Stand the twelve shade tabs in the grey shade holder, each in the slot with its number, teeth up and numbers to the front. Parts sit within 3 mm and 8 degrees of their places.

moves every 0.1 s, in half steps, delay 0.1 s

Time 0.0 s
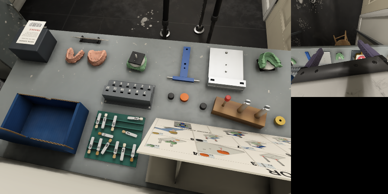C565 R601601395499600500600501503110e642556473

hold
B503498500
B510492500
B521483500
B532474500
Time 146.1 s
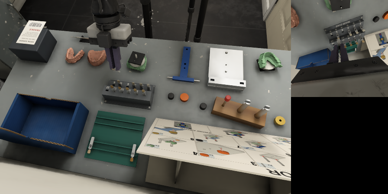C565 R466627333495587451598494479008e557555366

R522530486462496517500
R518534488464498517500
R514536488466498517500
R510536492476500512500
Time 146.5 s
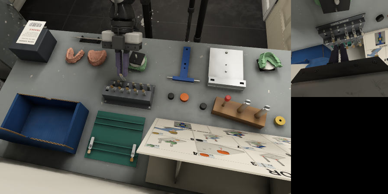C565 R470633330487571431598501482008e562560366

R508530494486500508500
R504518498
R502508500498500500500
R500502500
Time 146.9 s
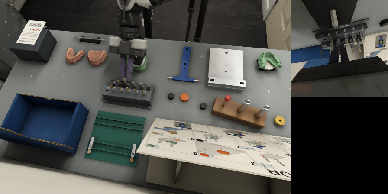C565 R470637330484566427598503482008e563565366

hold
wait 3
R500504500
R500506500
R500508500
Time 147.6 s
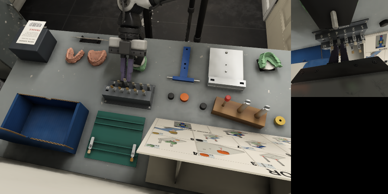C565 R471638330485566427598503482008e563565366

R500506500
R500508500
R500510500
R500512500
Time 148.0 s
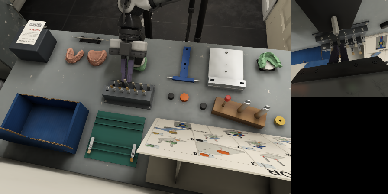C565 R471640330485566427598503482008e563566365

R500514500
R500514500
R500512500
hold
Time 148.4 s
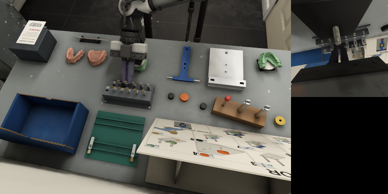C565 R470642330485566427598503482008e562568365

hold
hold
R500500498500500500510
R500500500500500500507
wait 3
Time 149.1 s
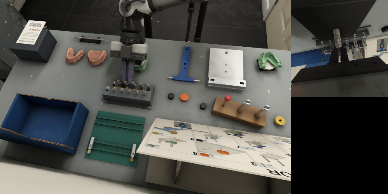C565 R470643330485566427598503482015e562568364

hold
R500496504
R502490510
R504480520
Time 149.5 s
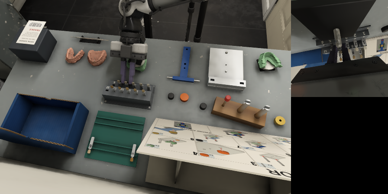C565 R471642330485566427598503482015e563567365

R506470528
R504470530
R504474526
R502484518
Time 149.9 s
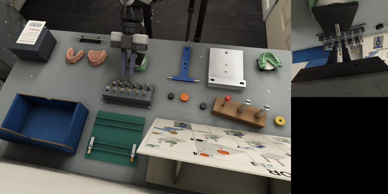C565 R472636336485566426598503482015e564564366

R502492508
hold
hold
R500500500
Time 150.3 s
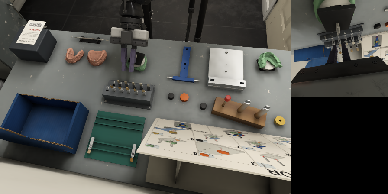C565 R472635337485566427598503482015e564563367

hold
R500498500500500500540
R500488496500500500540
R500478492502496502540
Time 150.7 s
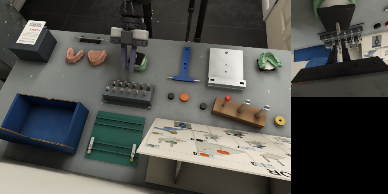C565 R472634337485566427598503482015e564562367

R502468482508488506540
R502466472516480512540
R501466464520474514535
R503470460522470514500e502506498
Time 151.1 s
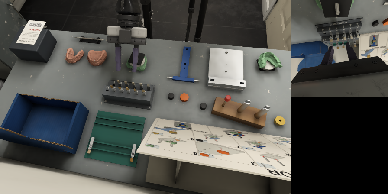C565 R472628332489572431599510494053e565560368

R503476454522468514500
R503482450520468514500
R505488446518468512500
R505494446518466512500
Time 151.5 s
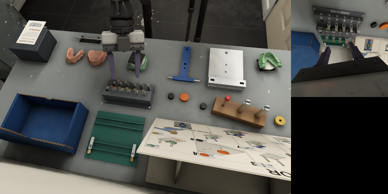C565 R473624322497580441597517518060e564562367

R505500444518466510500
R505504442518466510500
R505508440518466508500
R505514442516464508500
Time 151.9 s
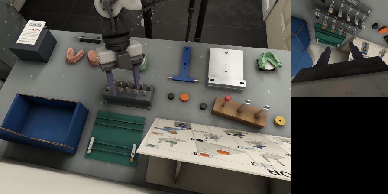C565 R474625310504588452588519543060e558565363

R507518442516462506500
R507522442514462506500
R505522442514464506500
R505526444512464504500
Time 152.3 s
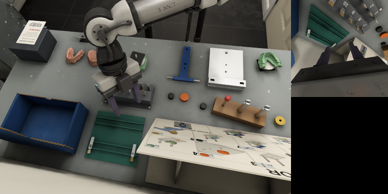C565 R476629299512593464573516566060e550569359

R505526444512462502500
R505528446512462500500
R505528446512462500500
R505528448510462500500
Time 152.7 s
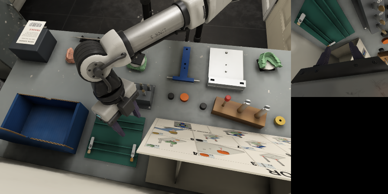C565 R477635288519595477553509584060e537574355

R505528448510462500500
R505528450510462498500
R505528454508464496500
R503528462508466494500
